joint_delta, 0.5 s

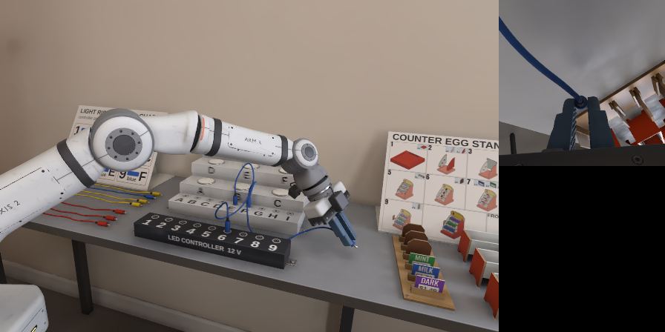R joints -23 55 51 -30 50 -93, 844 235 64, 56 -18 -81, 67 68 31, 12. Torso joints 314. Base. Camera 584 -418 427, 4 96 -29, 100 -3 3

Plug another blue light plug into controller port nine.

R526419584728548584488 B500500500
